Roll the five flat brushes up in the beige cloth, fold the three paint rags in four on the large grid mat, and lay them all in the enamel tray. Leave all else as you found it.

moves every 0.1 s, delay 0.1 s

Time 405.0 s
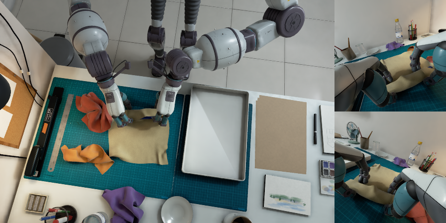C573 R458754325529595493501493400036t522529653i529585655m506587655e399717461 L487753326471595493499507600036t522470653i530414655m506413654e610703403

Rt500506500i501495500 Lm500502500
R501500501498500500500t500505500i500494500 L499500501498500500500t500497500i500502500m500502500
Rt500505500i500494500 Lt500497500i500502500
Rt500503499i500496499 Lt500496500i500503500m500503500
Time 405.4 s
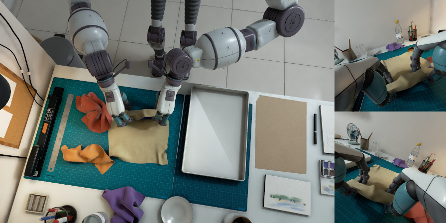C573 R458754325529595491501491400031t521533654i530581655m506588655e400717462 L487753326471595491499509600029t522466652i530418654m506415654e610703404

R500501500t500506498i500494498m500497499 Lt500495499i500503499
Rt501510498i499492498m500495499 Li500504499m500504499
Rt501512498i499491498 Lt500495499
Lm500504499
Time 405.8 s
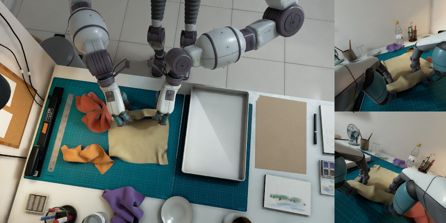C573 R458754325529595490501489401029t521533653i530580655m506587655e400717462 L487753326471595490499510599025t522464652i530420654m506417654e610704404

hold
Lt500496499
Rm500496499 Lt500495499i500503500
R500500500501500500500i500491498 L500501500501500500500t500494499
R500499498506500500500t501511497i500490497 L501500498505500500500i500504499m500504499
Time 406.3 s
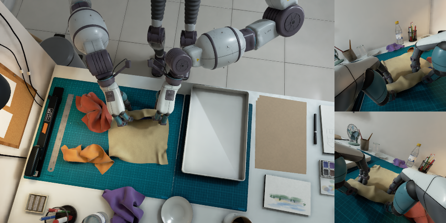C573 R458754325529595490501489401028t521535654i529580655m506586655e400717462 L487753326471595490499510599025t522464652i530421654m505417654e610704404

R501499497510500500500 L502499496510500500500t500494499m500505499e499491485
R501498495513500500500m500496499 L502499495513500500500t500494499
R501499496514500500500 L502499495514500500500
R500499496514500500500t500508499i500492498m500498500 L502498496514500500500i500503500
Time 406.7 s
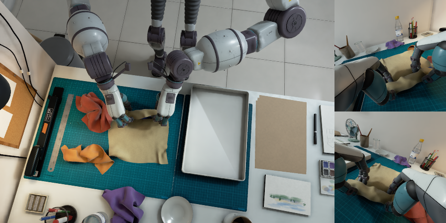C573 R459753324529596501500501400027t521535653i530580655m506585654e400716456 L488752325470596500499499600023t522463653i530422653m505419654e610701400

R501500497514500500500t500507498 L502498496514500500500
R501500496515500500500 L502498495515500500500
R502499496516499500500 L502498494516500500500m500504499
R502499495517499500500 L503498494517500500500
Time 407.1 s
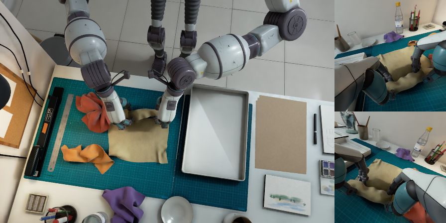C573 R459752324529594519500520402025t522536653i530578655m506584654e401713444 L488751325470593519499479598021t522463653i530424654m505419654e608698395

R501499495517500500500 L503498494516500500500t500495499i500502500
R502499495517500500500 L502498494516500500500t500494499m501505499e489490484
R502499496517500500500t500506499 L501498495516500500500t500494499i500502500
R502499496516500501500 L502498495516500500500
